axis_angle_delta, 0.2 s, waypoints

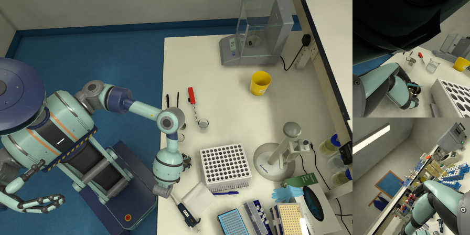R 365 -58 1456, 14 98 -13, 99 -14 -2, 96, tips 15 -12 123, 21 106 124, 4 106 125, -13 107 122. L 452 356 915, 27 75 -60, 94 -34 0, 21, tips 15 -22 125, 15 -72 126, 6 -43 74, -10 -40 66. Camera 759 98 2094, -39 29 -88, 70 71 -7

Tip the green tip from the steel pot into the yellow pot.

right position: 0.0 0.0 0.0
left position: 0.0 0.0 0.0; gripper: 0.4; thumb: 0.0 -1.5 -0.4; index: 0.2 1.5 -0.4; middle: 0.0 0.0 -0.2; ring: 0.0 0.0 -0.2
